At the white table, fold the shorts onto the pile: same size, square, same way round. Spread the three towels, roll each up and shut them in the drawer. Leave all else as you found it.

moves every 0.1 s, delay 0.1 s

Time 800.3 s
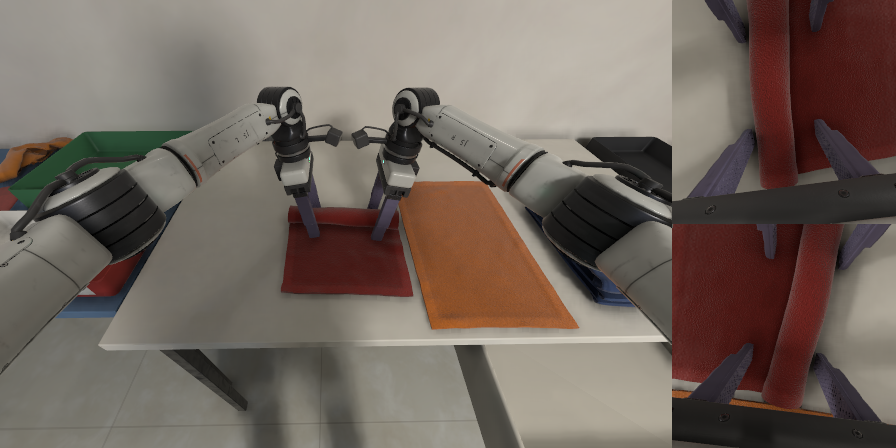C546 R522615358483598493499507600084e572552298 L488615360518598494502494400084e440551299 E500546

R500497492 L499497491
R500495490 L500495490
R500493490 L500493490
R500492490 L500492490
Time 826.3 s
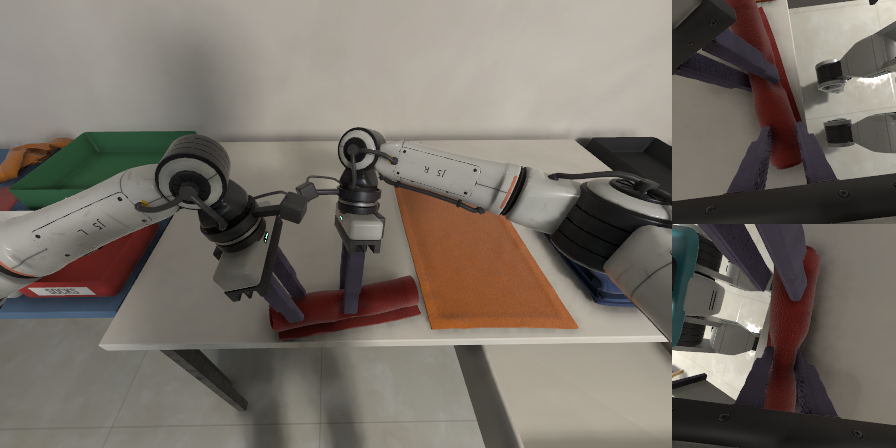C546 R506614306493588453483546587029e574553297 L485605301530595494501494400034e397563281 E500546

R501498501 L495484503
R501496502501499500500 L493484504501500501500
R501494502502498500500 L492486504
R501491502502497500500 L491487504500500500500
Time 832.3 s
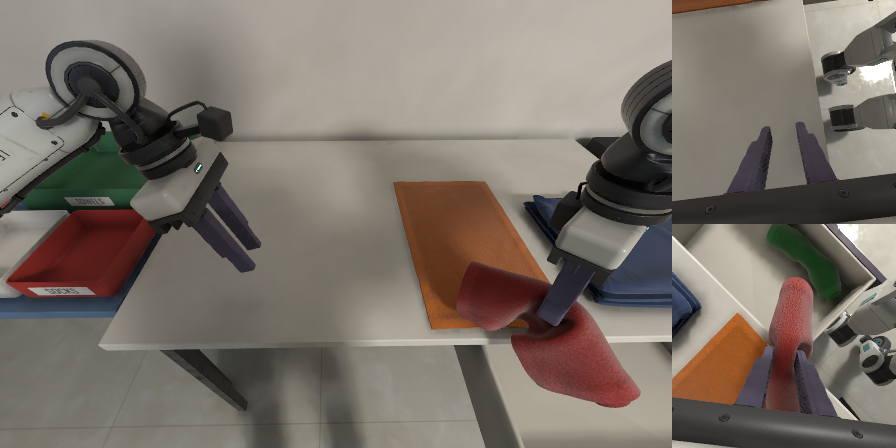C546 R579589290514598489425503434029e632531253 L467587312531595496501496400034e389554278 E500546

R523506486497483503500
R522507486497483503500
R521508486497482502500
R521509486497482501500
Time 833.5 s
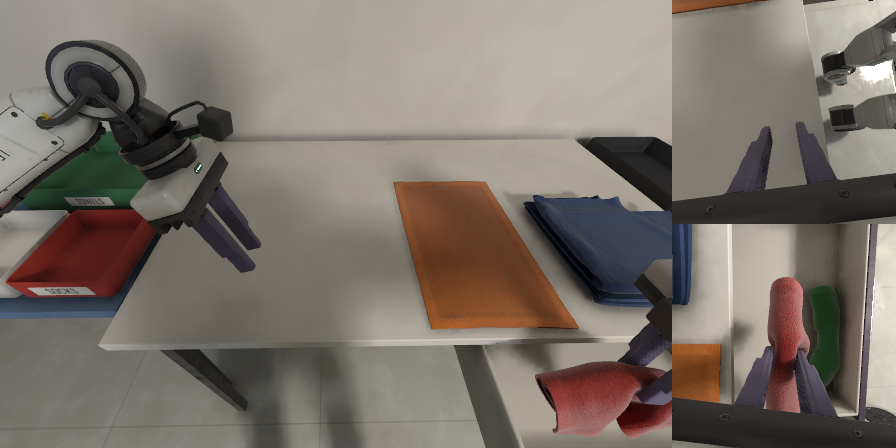C546 R605606272515598487492488401029e639539221 L467587312531595496501496400034e389554278 E500546

R505507497499495500500
hold
R500500500
hold
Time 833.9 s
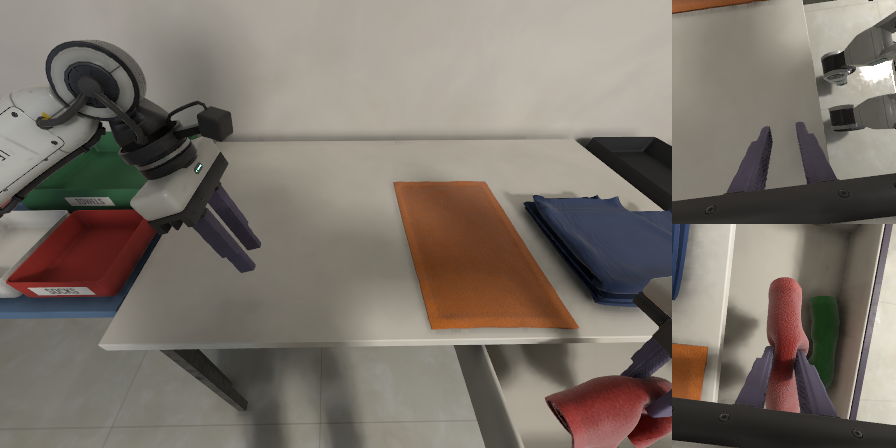C546 R607610270516598486501486401029e639539218 L467587312531595496501496400034e389554278 E500546

hold
hold
hold
hold
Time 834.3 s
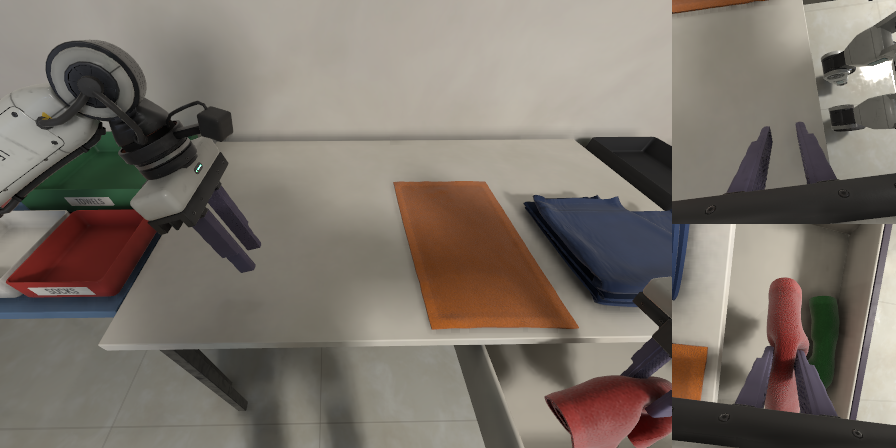C546 R607610270516598486501486401029e639539218 L467587312531595496501496400034e389554278 E500546

hold
hold
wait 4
E494501
E474504
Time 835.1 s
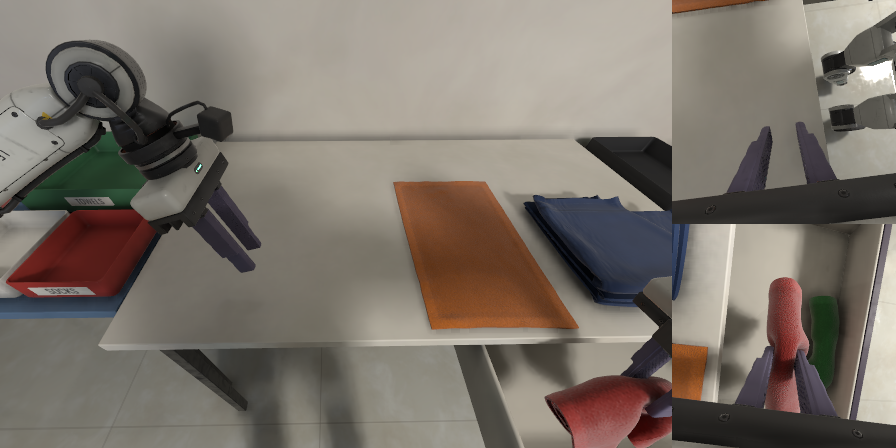C546 R607610270516598486501486401029e639539218 L467587312531595496501496400034e389554278 E500546

E443508
E409513
E381517
E363520
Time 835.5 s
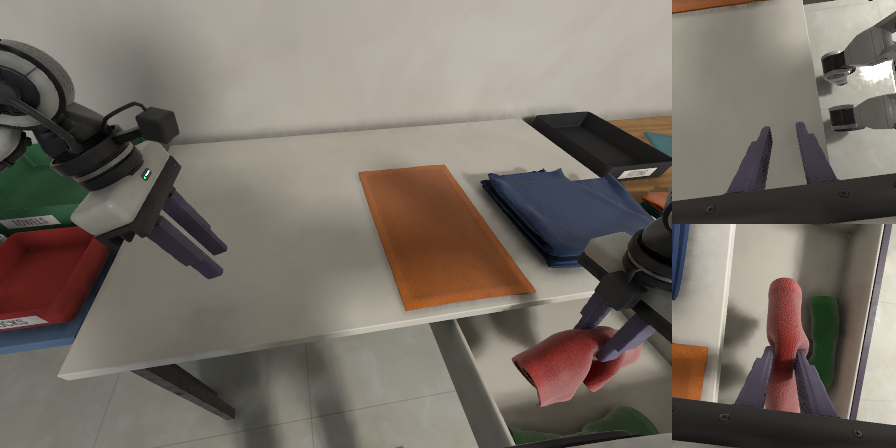C547 R597609291518598489520486403029e638538245 L451586304531595502520496402034e381553255 E489547

E359520
E368519
E391515
E424511
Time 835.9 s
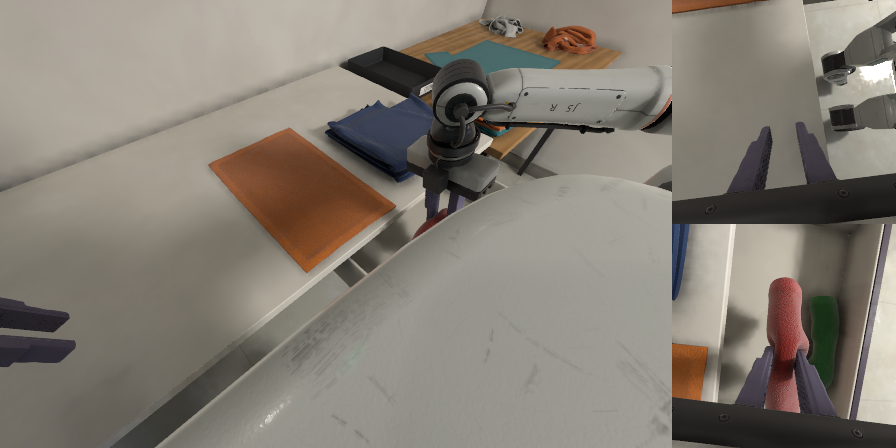C553 R539607337521598503575486435029e599536326 L415584259523595521576496435034e389551178 E451553

hold
hold
hold
hold
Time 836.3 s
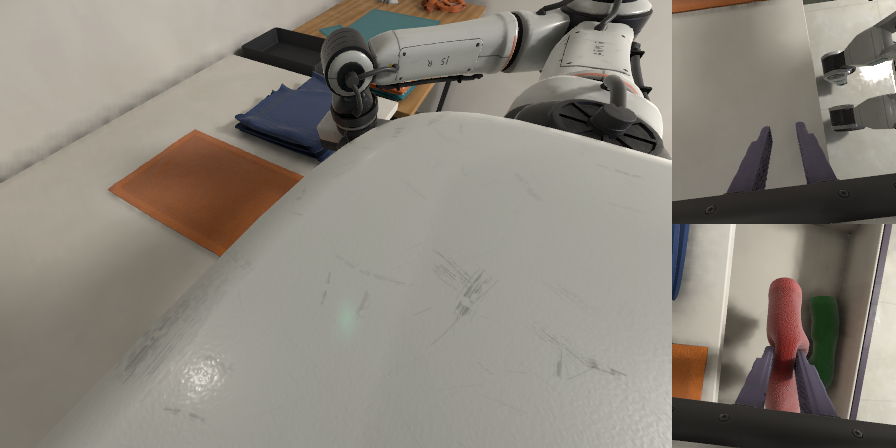C554 R517607343520598507586486451029e578536343 L410584243519595525587496451034e401550158 E440554

hold
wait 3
E506501
E527507
E559516
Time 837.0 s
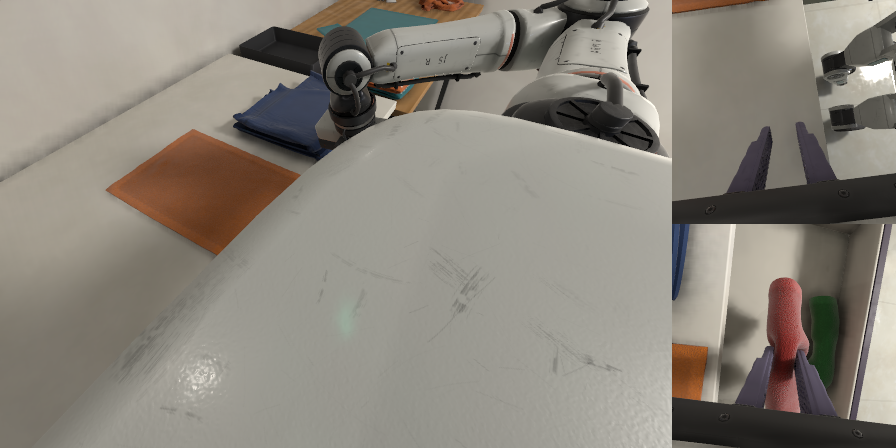C554 R518606343520598507586486450029e579535343 L411584243519595525586496450034e400550158 E441555

E593525
E619532
E632536
E631535
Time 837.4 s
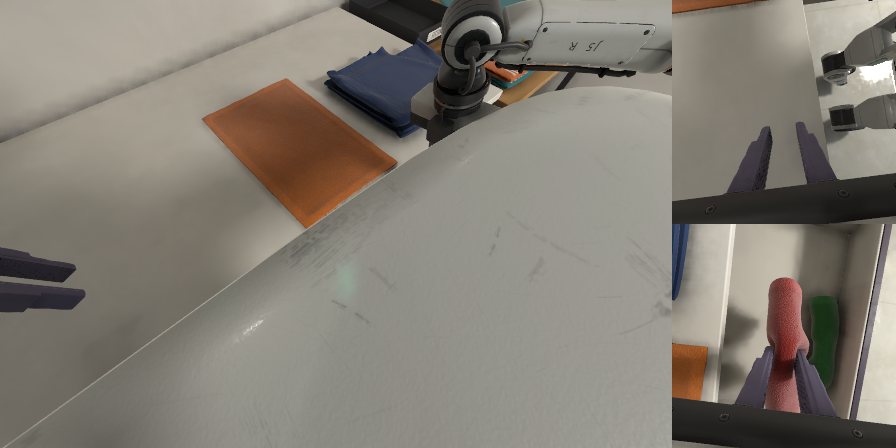C562 R568604324521598497554486417029e622533297 L427581285528595513554496416034e379548214 E468562

E615531
E585523
E549513
hold
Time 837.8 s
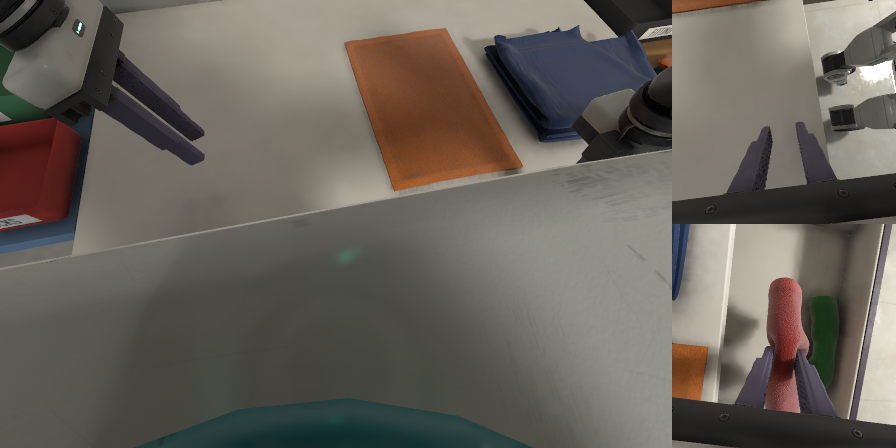C568 R599602293518598489517486403029e638531246 L454579311531595501517496402034e382546264 E490568

hold
hold
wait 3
E502496
E507477
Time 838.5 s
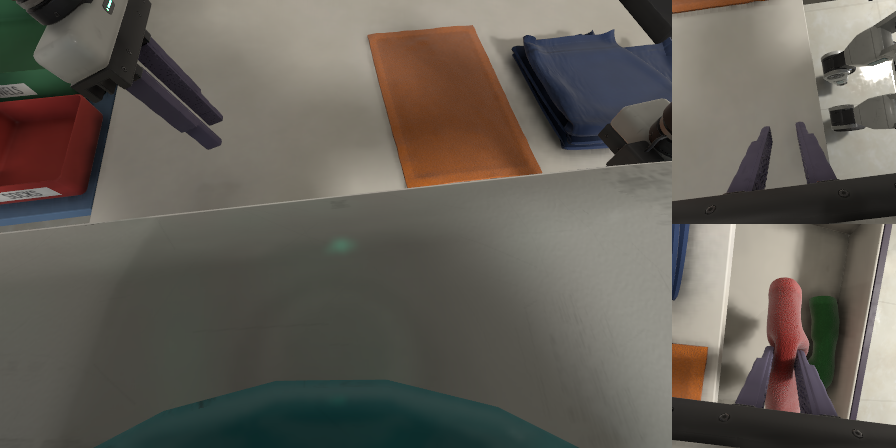C569 R601602288518598488512486402029e639531240 L457579313531595500513496401034e383546270 E493569

E516449
E523424
E525418
E520434
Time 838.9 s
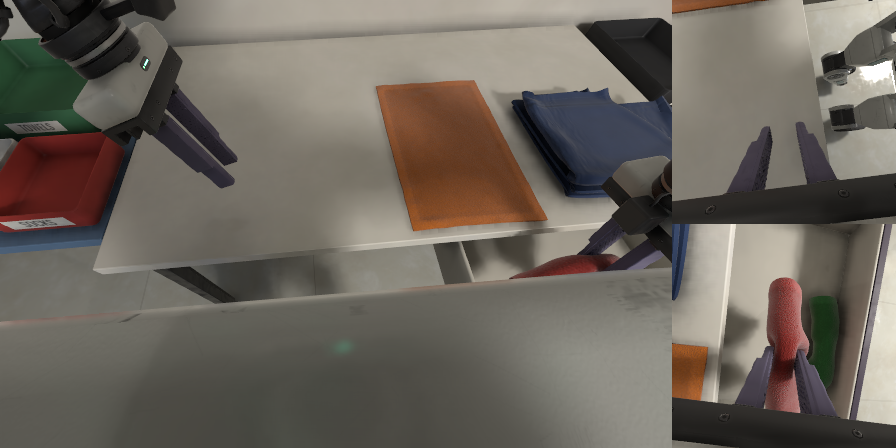C559 R604605280517598487508486401029e639534230 L461582313531595498508496400034e385549273 E496559

hold
hold
hold
hold
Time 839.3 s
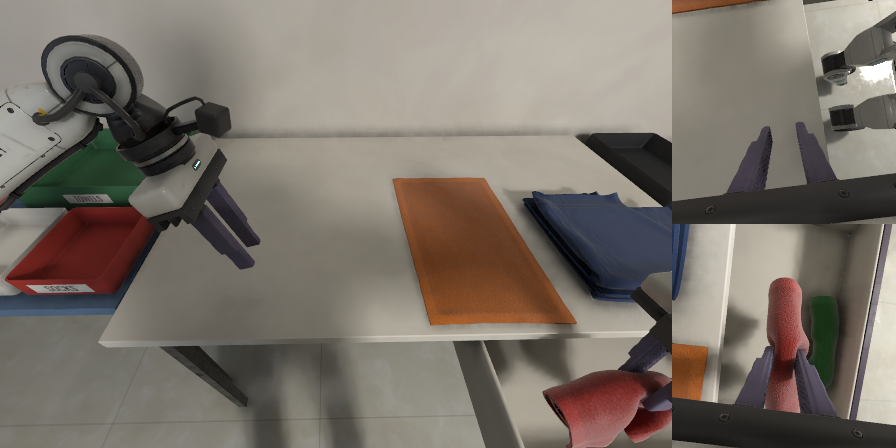C546 R607610271516598486501486401029e639539218 L467587312531595496501496400034e388554278 E500546

hold
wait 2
R500505501
R500511502
R500516502
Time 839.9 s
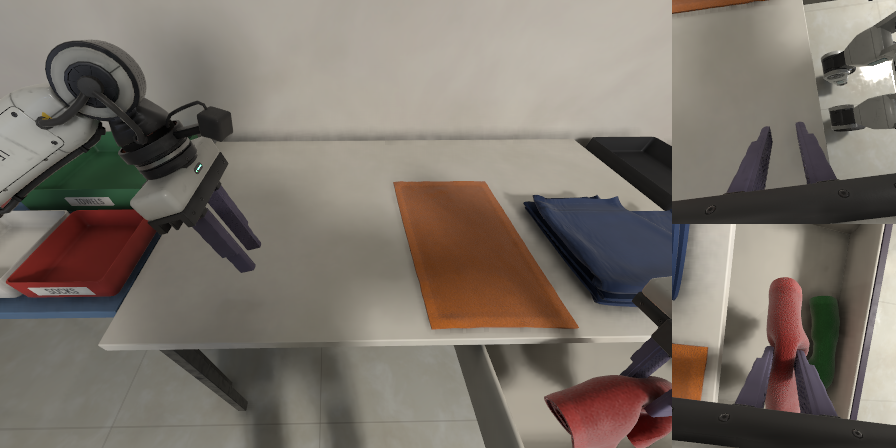C546 R607611271516598486501486401029e639539218 L467587312531595496501496400034e389554278 E500546

R499518502
R499519501501500500500
R500519501
R500519500
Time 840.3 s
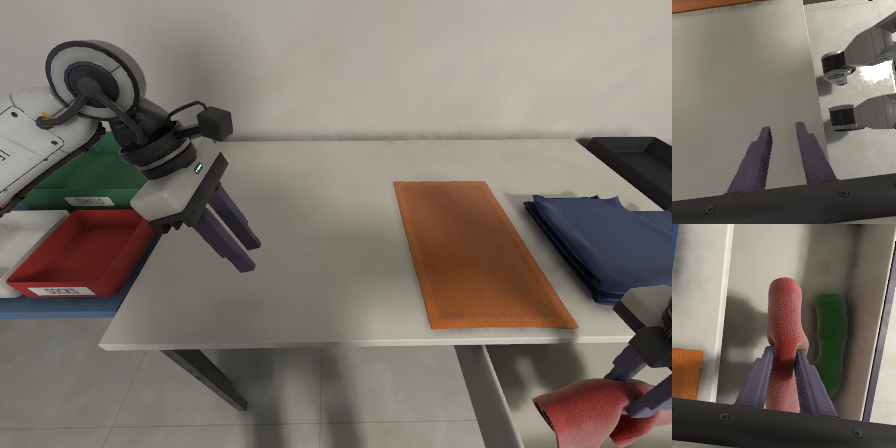C546 R607618271516598486501486401029e639539220 L467587312531595496501496400034e389554278 E500546

R499519500500499500500
R500519498499499500500
R500519496498500500500
R500519494
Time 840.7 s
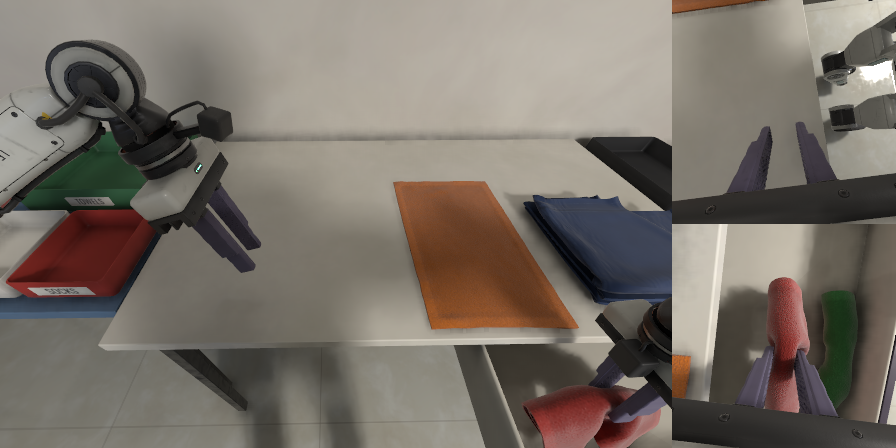C546 R607627271516598486502485401029e639539223 L467587312531595496501496400034e389554278 E500546

R500518492498500500500
R500517491498500500500
R500517491497500500500
R500517490497500500500
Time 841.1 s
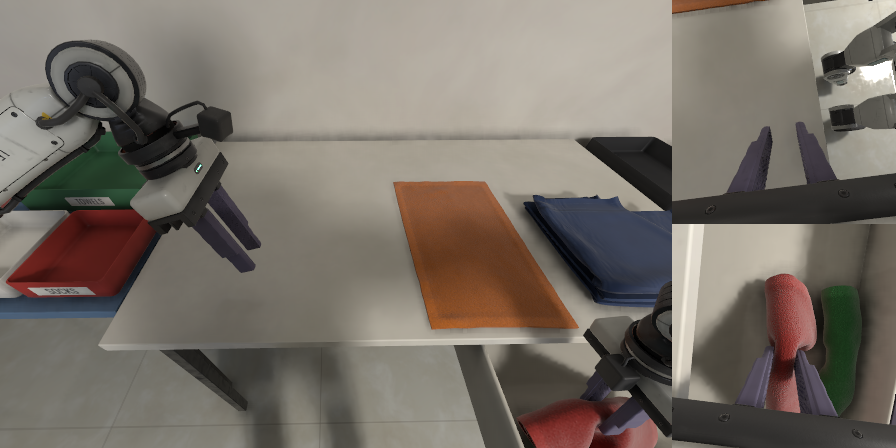C546 R607636267516597482501482402029e639540226 L467587312531595496501496400034e389554278 E500546

R500516489497500500500
R500515487496500500500
R500513487496500501500
R501510488496500500500
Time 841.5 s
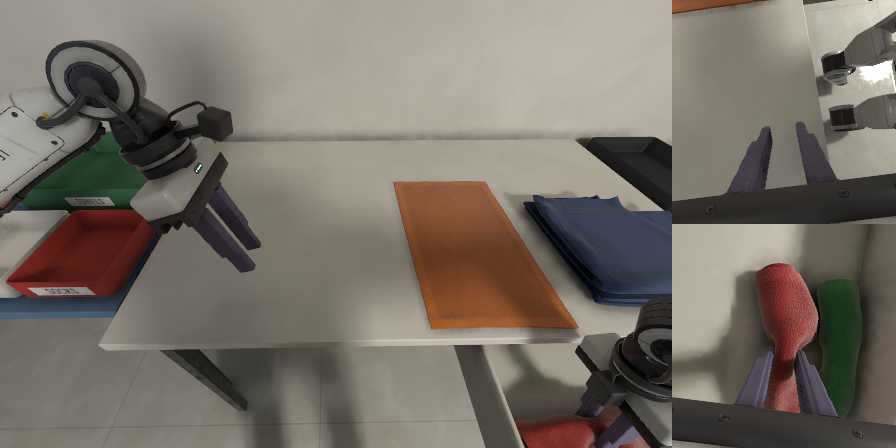C546 R607643262516596477501476403029e638541228 L467587312531595496501496400034e389554278 E500546

R500507491497500500500
hold
R500501498
hold
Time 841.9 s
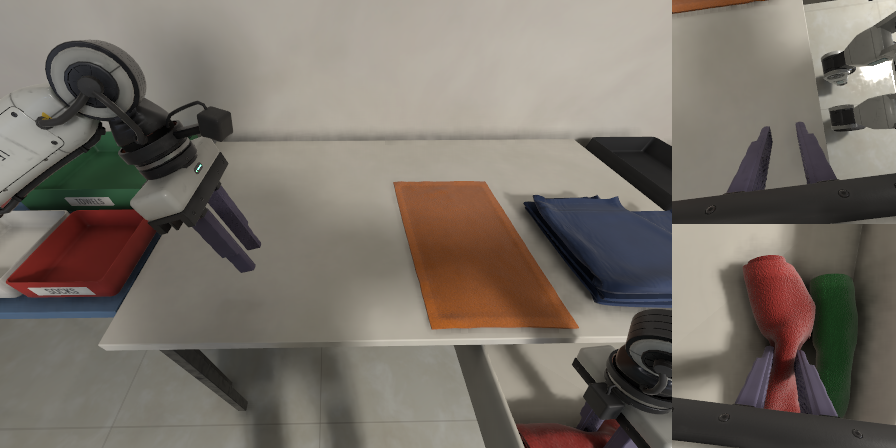C546 R607645259516595474501473404029e638542229 L467587312531595496501496400034e389554278 E500546

hold
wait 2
R500501499499500500500
R500502498497500500500
R499502497496500500500
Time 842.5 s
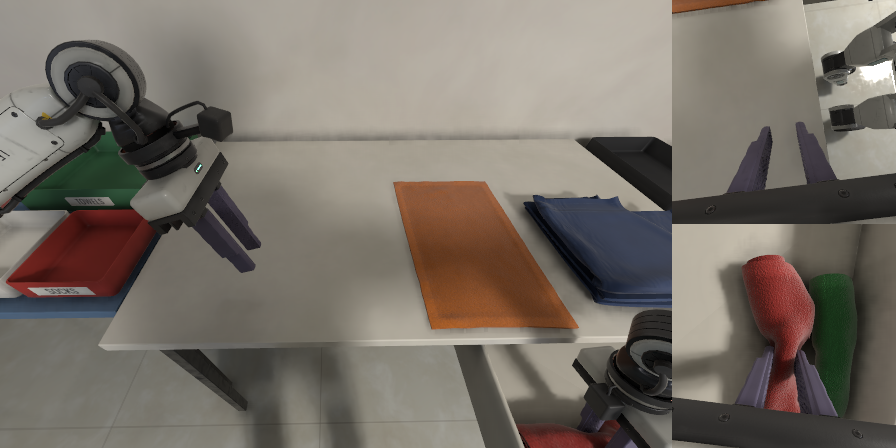C546 R607646259516595472501471404029e638542229 L467587312531595496501496400034e389554278 E500546

R499502497497500500500
R500502496497500500500
R500502497497500500507
hold
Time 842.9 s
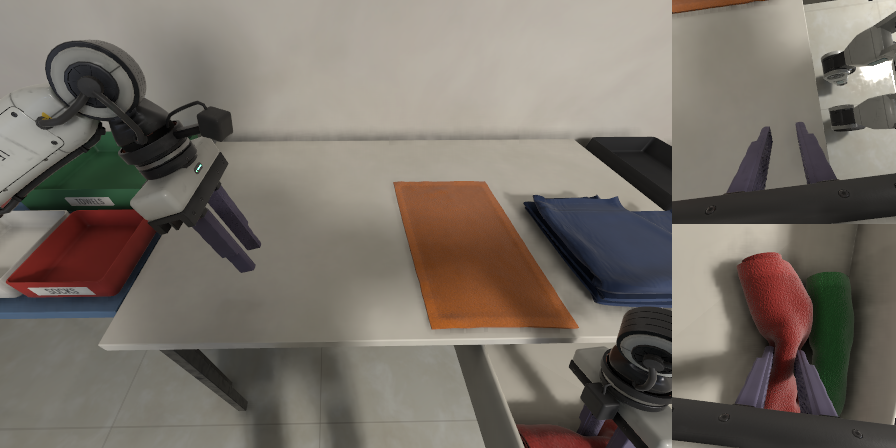C546 R607646258516593468501468405029e638543231 L467587312531595496501496400034e389554278 E500546

hold
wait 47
R500500500500500500507
hold
R500499501500500500514
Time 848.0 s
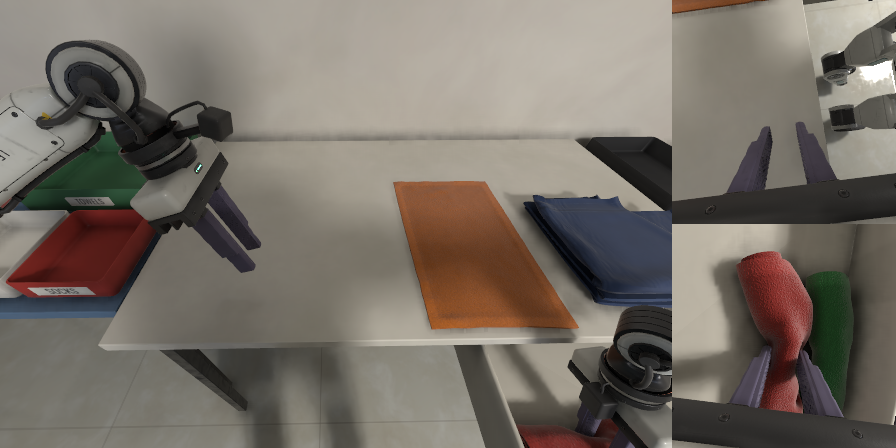C546 R607646257516593467501467406036e638543232 L467587312531595496501496400034e389554278 E500546

hold
R500499501500500500509
R500499501
R500498502500500500504
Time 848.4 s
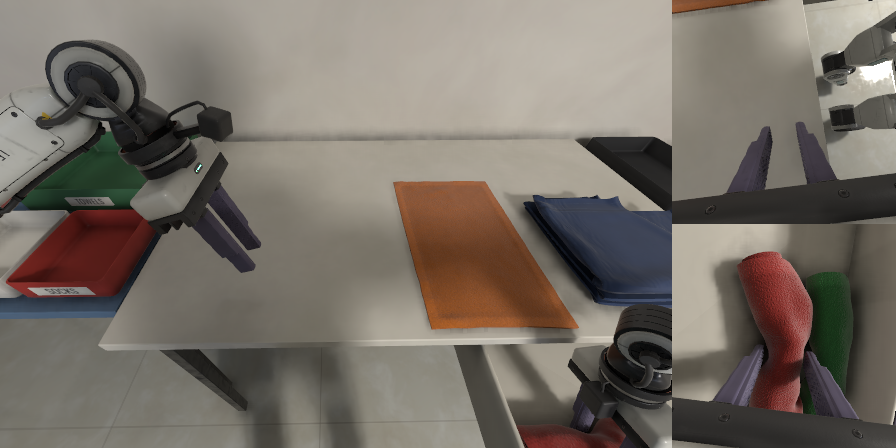C546 R607646258516593467501467406055e638543232 L467587312531595496501496400034e389554278 E500546

hold
R500499501
R500499501
hold
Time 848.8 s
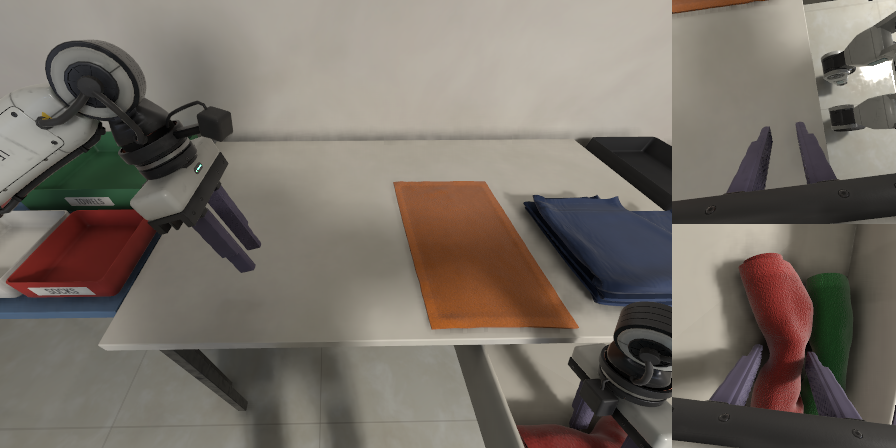C546 R607645258516593467501467406059e638543232 L467587312531595496501496400034e389554278 E500546

hold
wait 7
R499494502
R498488505500500500503
R498483507501500500500
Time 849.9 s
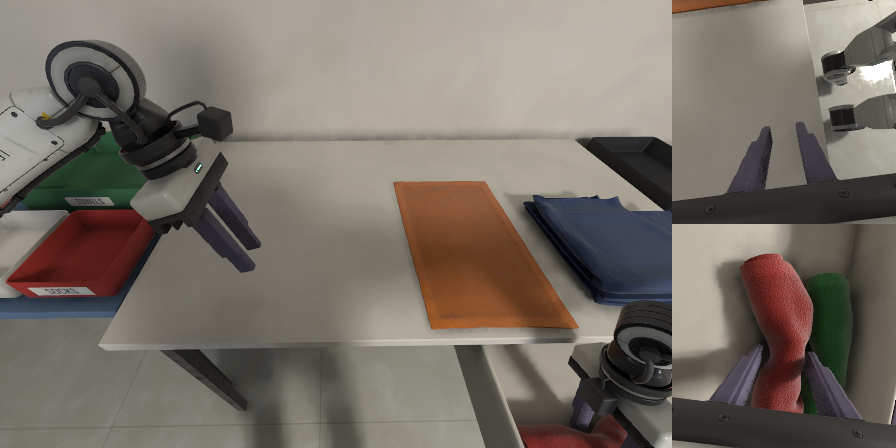C546 R607644259516593467501467406059e638543232 L467587312531595496501496400034e389554278 E500546

R498480507502500500500
R497478507504500500500
R497478506505500500497
R497478506506500500500
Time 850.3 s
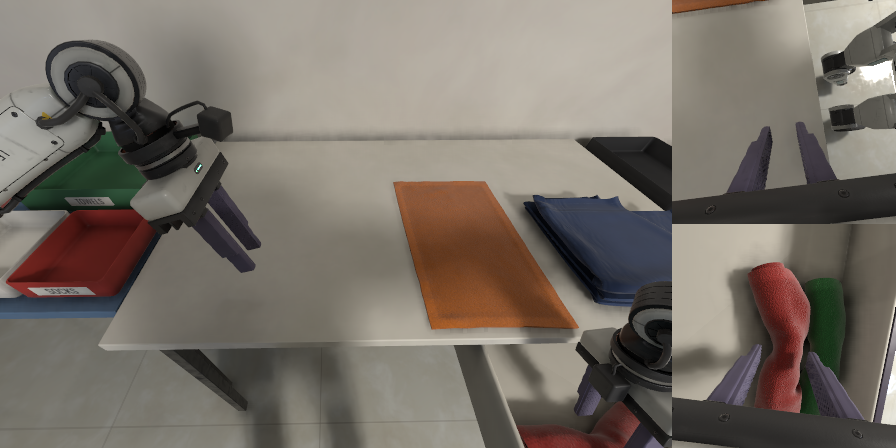C546 R606636262516594471501470405062e638541229 L467587312531595496501496400034e389554278 E500546

R497478505506500500500
R497478504505500501500
R498477504504500500500e500501485 Le501500500
R498477504504500500500
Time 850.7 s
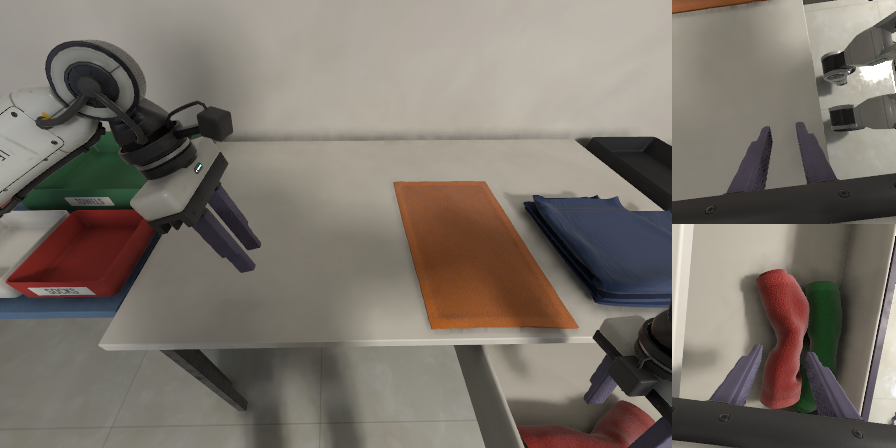C546 R605626264516597479501479402060e639539222 L467587312531595496501496400034e389554278 E500546

R497477504505500500500
R498478502504500500500
R498478502504500500500
R498482501504500500500
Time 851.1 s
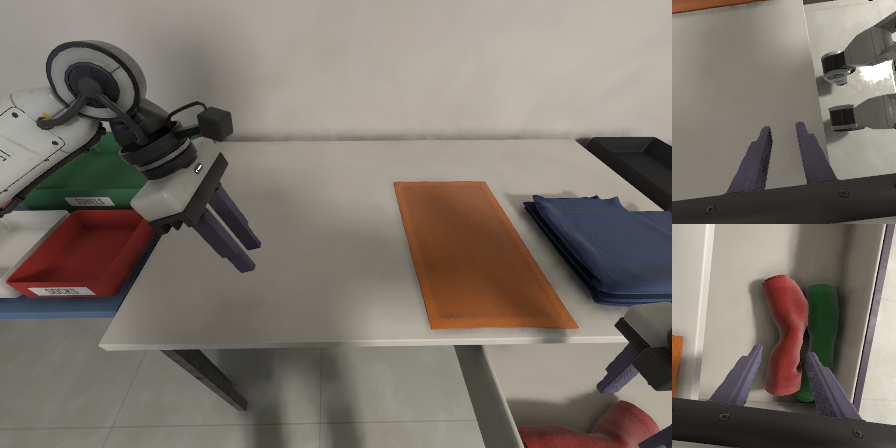C546 R603615266516598487501486401060e638540215 L467587312531595496501496400034e389554278 E500546

R499487501
R500494500501500500500
hold
R500500500
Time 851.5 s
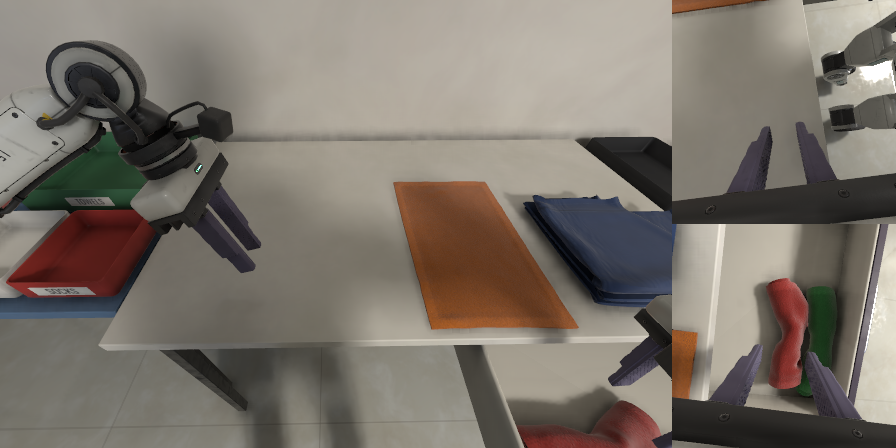C546 R603610266516598490502490401060e638540213 L467587312531595496501496400034e389554278 E500546

hold
hold
hold
R506501505501500500494
R512502510502500501483
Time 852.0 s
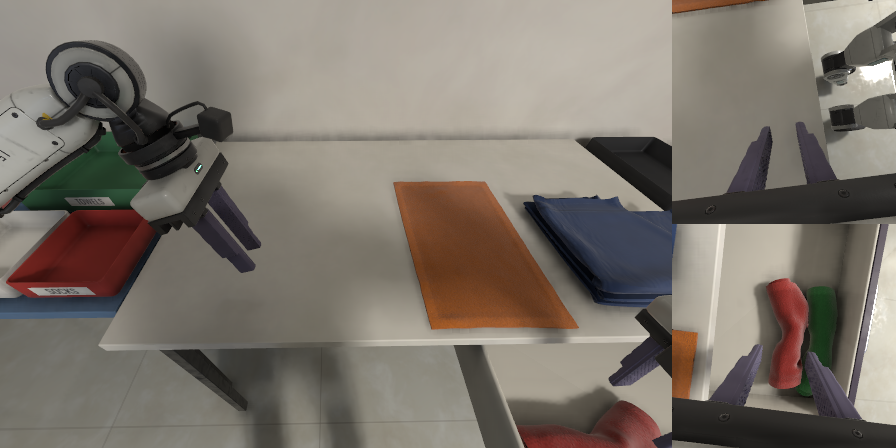C546 R603610266516598490502490401060e638540213 L467587312531595496501496400034e389554278 E500546

R516504514504500501500
R518506516505500501473
R519508515505500501500
R519509514505500501483
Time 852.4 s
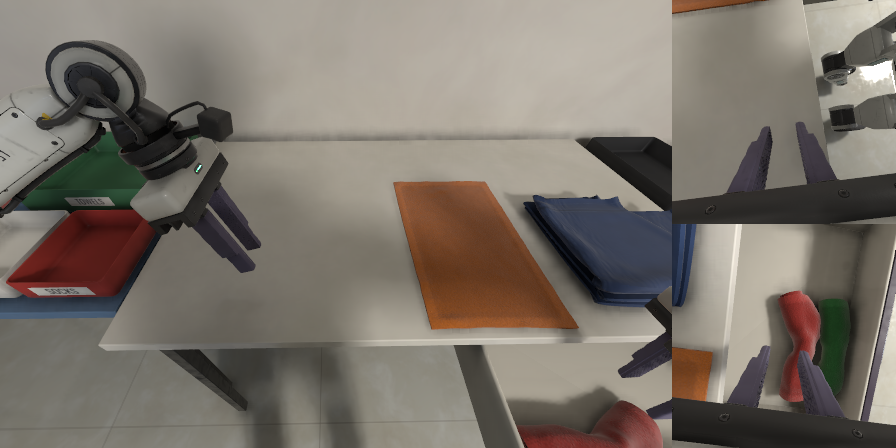C546 R610612272514599496502496400033e638540210 L467587312531595496501496400034e389554278 E500546

R517511513505500501500
R515512512505500501497
R514513510505500500500
R514515509505500500500
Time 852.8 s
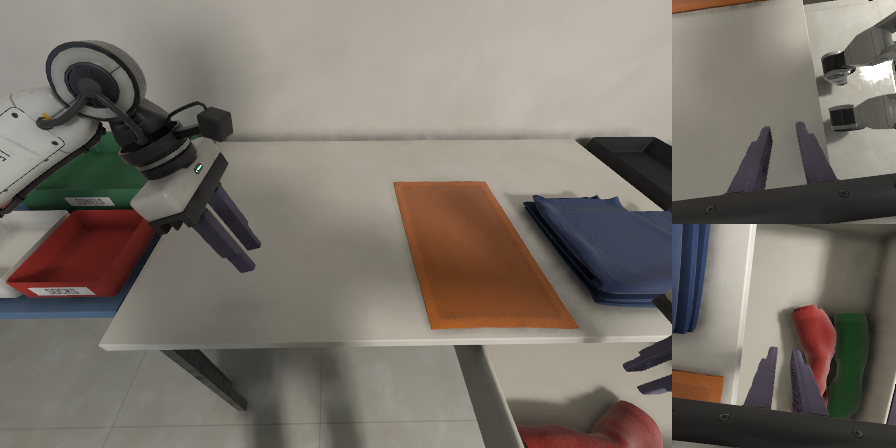C546 R618617278512599503502503400019e637540207 L467587312531595496501496400034e389554278 E500546

R513518508505500500500
R513521507504500500496e499502497
R511523506505500500500e499502496
R509523505505500500500e499501498
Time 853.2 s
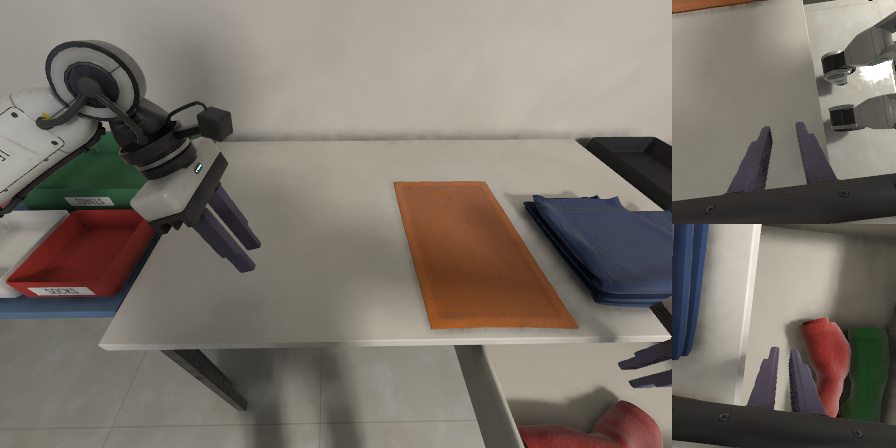C546 R624627281512599510502510401015e637540205 L467587312531595496501496400034e389554278 E500546

R506524503503500500500e501499502
R504524501502500500500e501499506
R503525500e501500508
R503526499e502500510
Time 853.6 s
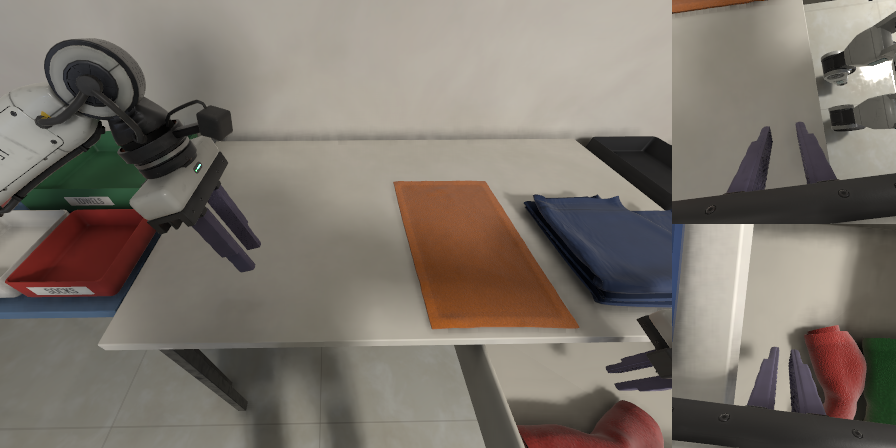C546 R626636282512598513502513401015e637540206 L467587312531595496501496400034e389554278 E500546

R502525499e502500512
R502522498e501502510
R502515496e501500504
R501508492
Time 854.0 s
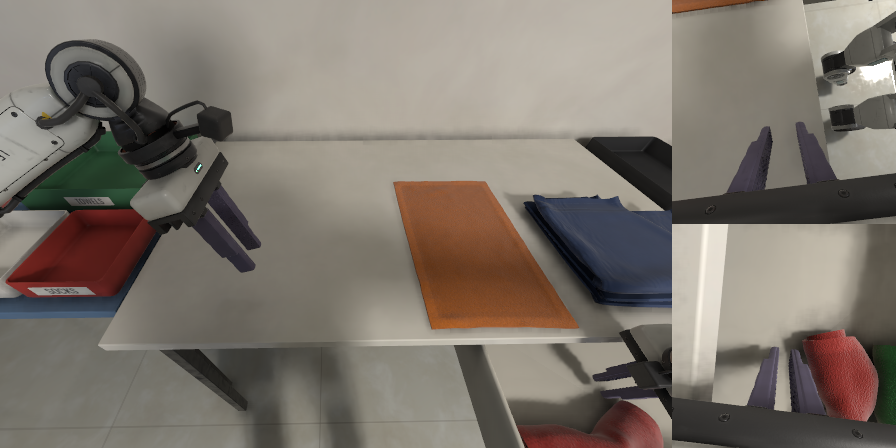C546 R627646281512598514502513401015e638540211 L467587312531595496501496400034e389554278 E500546

R501504490499500500500
R502501489498500500500
R503500488498500500500
R503500487498500500500
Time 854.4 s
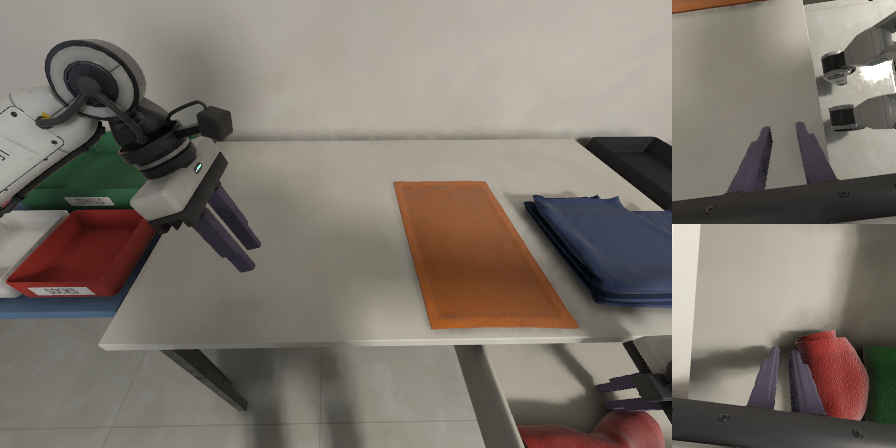C546 R628648277512599512502512401015e638540210 L467587312531595496501496400034e389554278 E500546

R502501487497500500500
R502501489497500500500
R502500491498500500500
R501500492498500500500
